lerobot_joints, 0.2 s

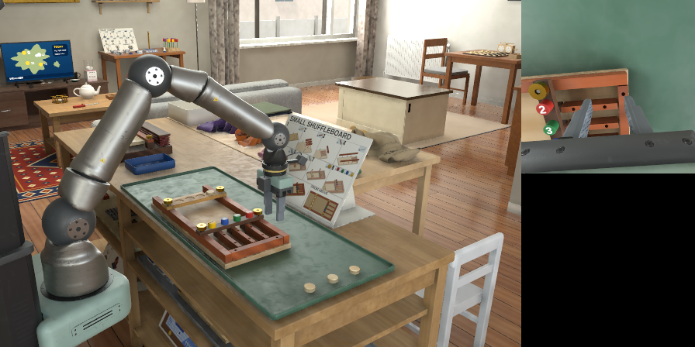R joints 11 30 -17 96 10 55 -15, 528 -218 108, 0 0 -100, -29 -96 0, 44. Torso joints 407. Base. Camera -511 -1001 693, 73 59 -34, 63 -78 0
{"j1.pos": 11.4, "j2.pos": 30.5, "j3.pos": -16.9, "j4.pos": 95.9, "j5.pos": 10.1, "j6.pos": 55.3, "j7.pos": -15.2, "grip.pos": 40, "t1.pos": 406.8, "forward.pos": 0.0, "left.pos": 0.0, "turn_left.pos": 0.0}

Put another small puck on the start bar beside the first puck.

{"j1.pos": 17.0, "j2.pos": 31.8, "j3.pos": -17.0, "j4.pos": 93.7, "j5.pos": 10.7, "j6.pos": 55.9, "j7.pos": -20.9, "grip.pos": 40, "t1.pos": 406.8, "forward.pos": 0.0, "left.pos": 0.0, "turn_left.pos": 0.0}
